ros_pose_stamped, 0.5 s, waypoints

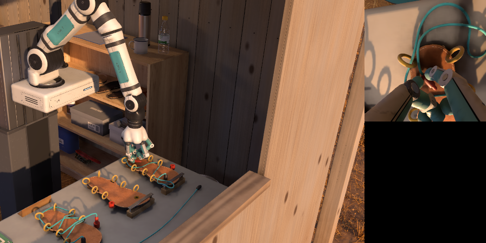R 490 42 51, 0 0 -100, 93 37 0, 37, tips 0 26 106, 11 -2 149, 16 22 108, -16 21 108, -11 -2 148. Base. Camera 1417 -1241 975, -44 79 -43, 86 51 7
pose: {position: {x: 0.4904, y: 0.0420, z: 0.0513}, orientation: {x: -0.561, y: -0.828, z: -0.001, w: 0.002}}
gripper: {position: 0.0371}
thumb: {thumb_x: 0.0000, thumb_y: 0.0255, thumb_z: 0.1064}
index: {index_x: 0.0109, index_y: -0.0022, index_z: 0.1486}
middle: {middle_x: 0.0158, middle_y: 0.0222, middle_z: 0.1083}
ring: {ring_x: -0.0161, ring_y: 0.0215, ring_z: 0.1080}
little: {little_x: -0.0107, little_y: -0.0022, little_z: 0.1484}
base: {forward: 0.0000, left: 0.0000, turn_left: 0.000}

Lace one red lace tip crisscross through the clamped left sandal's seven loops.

pose: {position: {x: 0.4830, y: 0.0433, z: 0.0633}, orientation: {x: -0.541, y: -0.841, z: 0.001, w: -0.004}}
gripper: {position: 0.0361}
thumb: {thumb_x: 0.0000, thumb_y: 0.0252, thumb_z: 0.1070}
index: {index_x: 0.0043, index_y: -0.0014, index_z: 0.1455}
middle: {middle_x: 0.0162, middle_y: 0.0214, middle_z: 0.1083}
ring: {ring_x: -0.0160, ring_y: 0.0215, ring_z: 0.1078}
little: {little_x: -0.0033, little_y: -0.0012, little_z: 0.1447}
base: {forward: 0.0009, left: -0.0002, turn_left: 0.000}
